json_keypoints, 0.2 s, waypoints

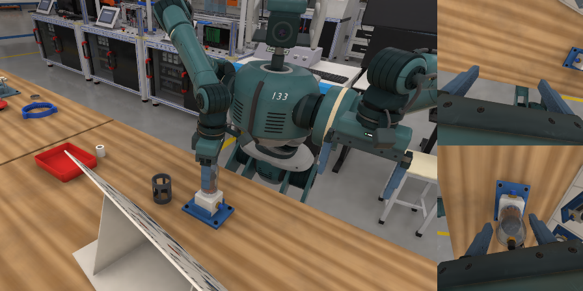R 379 6 123, 0 0 -100, 93 37 0, 68. L 347 318 244, 0 0 -100, 0 -100 0, 110. Base. Camera 852 328 560, -72 -46 -52, -56 82 6
{"right": {"points": [378.5, 6.4, 242.8, 338.3, -10.0, 122.7, 419.6, 22.6, 122.9]}, "left": {"points": [346.7, 318.4, 364.2, 346.9, 253.5, 244.2, 346.7, 383.5, 244.3]}, "base": [0.0, 0.0, 0.000]}

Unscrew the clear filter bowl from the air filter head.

{"right": {"points": [378.1, 6.2, 229.1, 355.1, 1.3, 109.1, 401.6, 10.9, 109.2]}, "left": {"points": [346.6, 318.4, 364.2, 346.8, 253.4, 244.2, 346.6, 383.4, 244.2]}, "base": [0.0, 0.1, 0.000]}
